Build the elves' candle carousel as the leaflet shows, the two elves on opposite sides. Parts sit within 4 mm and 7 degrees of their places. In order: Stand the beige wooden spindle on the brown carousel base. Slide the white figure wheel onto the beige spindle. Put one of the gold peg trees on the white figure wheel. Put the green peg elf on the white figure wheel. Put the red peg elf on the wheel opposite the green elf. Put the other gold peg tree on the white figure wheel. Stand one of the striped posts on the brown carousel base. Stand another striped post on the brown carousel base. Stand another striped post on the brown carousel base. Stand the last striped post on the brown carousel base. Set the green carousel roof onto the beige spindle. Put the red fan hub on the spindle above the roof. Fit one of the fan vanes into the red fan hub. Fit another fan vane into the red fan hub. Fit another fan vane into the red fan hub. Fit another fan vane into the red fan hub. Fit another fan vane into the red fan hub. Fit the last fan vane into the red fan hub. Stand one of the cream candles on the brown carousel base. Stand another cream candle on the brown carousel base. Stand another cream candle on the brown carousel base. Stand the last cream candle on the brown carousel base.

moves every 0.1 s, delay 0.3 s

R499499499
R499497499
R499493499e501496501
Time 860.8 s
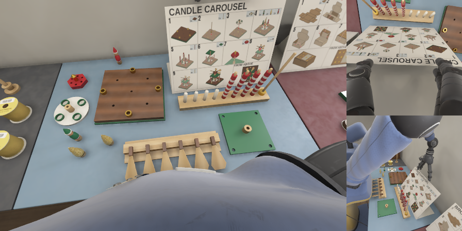C561 R543552386500600500401500488152t500408677i515590678m485590678e628452318

R499487498e501490501
R499482498e502485502
R499479499e502482502
R499474499e501479501
R499471499e500478499
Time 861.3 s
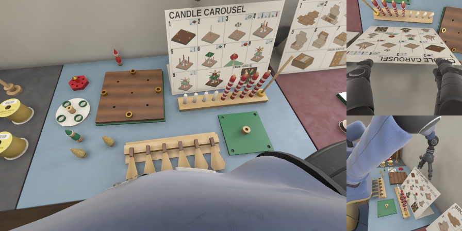C561 R542551386500600499401500488152t500408677i515590678m485590678e628453318

R499474499e500479500
R499478498e501481501
R499479498e501482502
R499478499e501482501
R499479499e501482501
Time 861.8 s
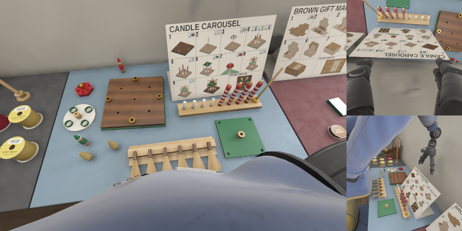C561 R543550386500600500401500488152t500408677i515590678m485590678e627452317

R499480499e502483502
R499479499e502482502
R499478498e501481501
R498478498e501481501
R498479498e501482502
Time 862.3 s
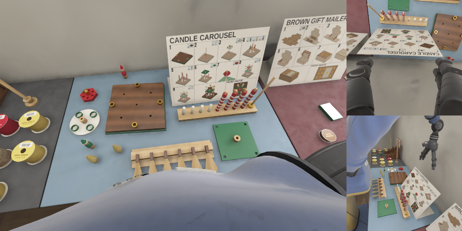C561 R543550386500600499401500488152t500408677i515590678m485590678e627452317

R499479499e502482502
R499478499e502481501
R499478499e501481501
R499478498e501482501
R499479498e502483501
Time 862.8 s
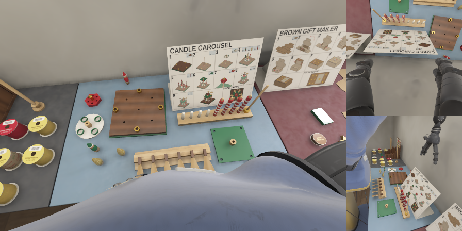C561 R542550386500600499401500488152t500408677i515590678m485590678e627453317

R499479499e502482501
R499481499e502482502
R499485499e502484504
R499491498e502491503
hold
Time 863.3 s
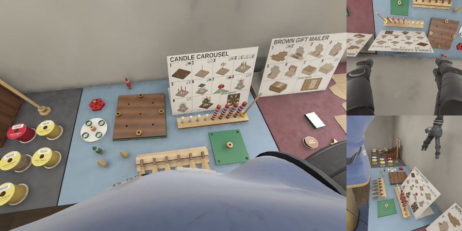C561 R542550386500600500401500488152t500408677i515590678m485590678e627452317

hold
R499497499
hold
hold
hold
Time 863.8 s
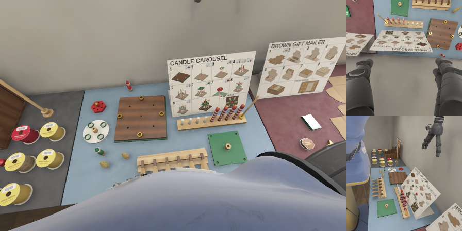C561 R542552386500600499401500488152t500408677i515590678m485590678e628452318

R499495499e501498501
R499490499e501493501
R499484498e502488502
R499480498e502484502
R498476498e501481501
R498472498e500479499
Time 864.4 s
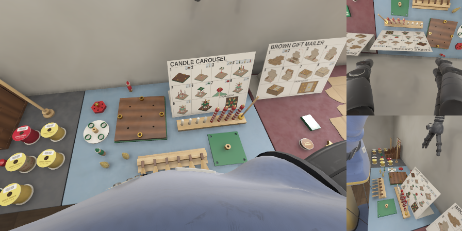C561 R542552386500600499401500488152t500408677i515590678m485590678e627451318

R499473499e501480500
R499477499e501481502
R499480499e501482502
R499478499e501481501
R499477498e502481501
